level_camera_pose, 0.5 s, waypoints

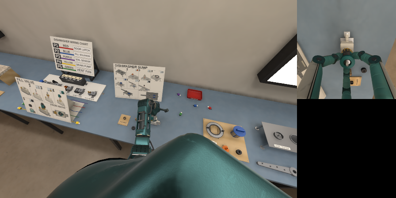R 29 800 416, 0 100 0, -70 0 -72, 30, tips 0 -21 152, 22 13 152, -20 11 151. Base. Head -49 54. Camera 1716, 0 81 58, 100 0 0
R507700354500600500430500428030t500500500i500500500m500500500 B500500500 E500500

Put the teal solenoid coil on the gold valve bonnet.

R508701354500600500430500428016t500504498i495496498m505498498
